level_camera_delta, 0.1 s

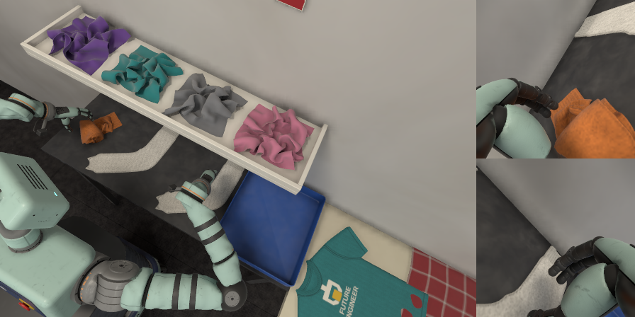R -11 874 337, 3 100 8, 46 -8 88, 43, tips 13 12 104, 18 67 105, 3 68 105. L -513 889 567, 6 100 5, -77 8 -63, 71, tips 12 3 105, 18 -81 105, 3 -81 105. Base. Camera 1776, 10 89 45, 99 -12 0

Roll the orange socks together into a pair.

R500500500500500500501t500500500i500500500 L500501500500501499503t500501500i500499500m500499500 B500500500
